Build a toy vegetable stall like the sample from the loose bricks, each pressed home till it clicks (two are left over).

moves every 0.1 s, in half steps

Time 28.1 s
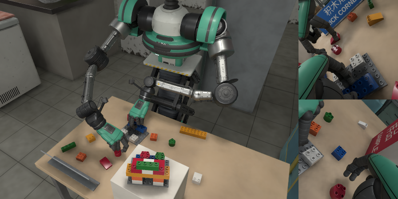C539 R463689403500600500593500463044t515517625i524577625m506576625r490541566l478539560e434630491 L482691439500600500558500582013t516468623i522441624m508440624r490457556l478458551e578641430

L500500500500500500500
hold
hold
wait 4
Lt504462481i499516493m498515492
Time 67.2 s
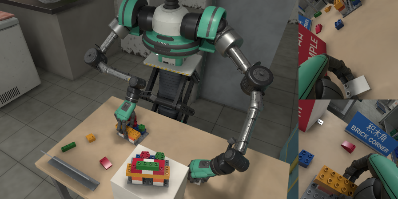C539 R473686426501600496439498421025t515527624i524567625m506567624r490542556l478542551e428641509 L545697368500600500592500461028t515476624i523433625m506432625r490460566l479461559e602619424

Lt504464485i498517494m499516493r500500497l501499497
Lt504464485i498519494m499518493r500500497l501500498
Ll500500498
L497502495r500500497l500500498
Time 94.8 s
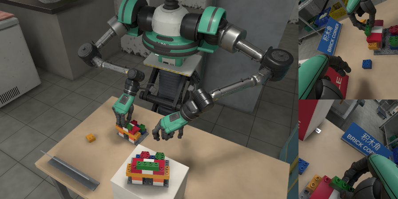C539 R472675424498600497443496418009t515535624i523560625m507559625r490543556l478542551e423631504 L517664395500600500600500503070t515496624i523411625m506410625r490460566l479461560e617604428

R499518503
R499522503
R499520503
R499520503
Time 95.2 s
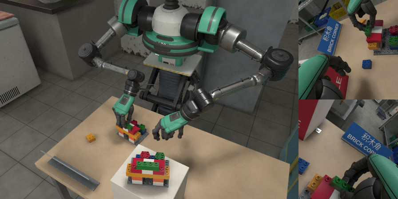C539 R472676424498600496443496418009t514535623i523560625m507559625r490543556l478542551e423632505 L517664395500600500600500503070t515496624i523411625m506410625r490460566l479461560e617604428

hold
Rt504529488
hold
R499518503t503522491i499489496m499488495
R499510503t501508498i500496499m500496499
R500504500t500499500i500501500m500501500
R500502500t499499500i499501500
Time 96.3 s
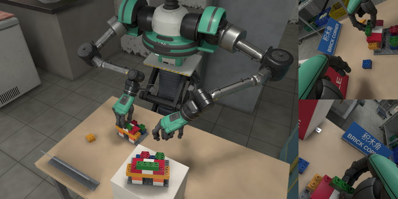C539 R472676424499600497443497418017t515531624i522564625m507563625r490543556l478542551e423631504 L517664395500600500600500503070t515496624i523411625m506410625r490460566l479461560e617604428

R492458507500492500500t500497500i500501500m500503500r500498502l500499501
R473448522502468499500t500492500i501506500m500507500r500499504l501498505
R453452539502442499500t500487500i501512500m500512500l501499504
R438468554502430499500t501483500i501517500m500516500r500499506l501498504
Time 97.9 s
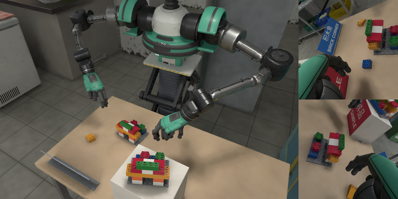C539 R440664453500600500552500415075t515502624i523592625m506592626r490540566l479539559e405604553 L517664394500600500600500503070t515496624i523411625m506410625r490460566l479461560e617604428

hold
hold
hold
hold
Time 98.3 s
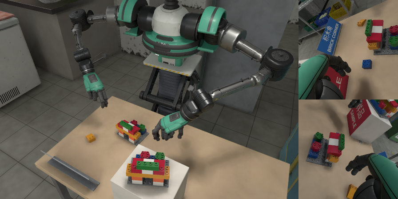C539 R440664453500600500552500415075t515502624i523592625m506592626r490540566l479539559e405604553 L517664395500600500600500503070t515496624i523411625m506410625r490460566l479461560e617604428

hold
hold
hold
hold
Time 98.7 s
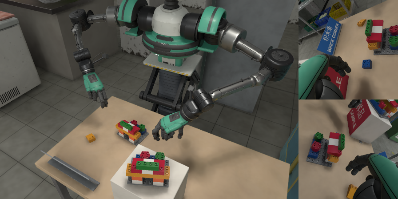C539 R440664453500600500552500415075t515502624i523592625m506592626r490540566l479539559e405604553 L517664395500600500600500503070t515496624i523411625m506410625r490460566l479461560e617604428

done
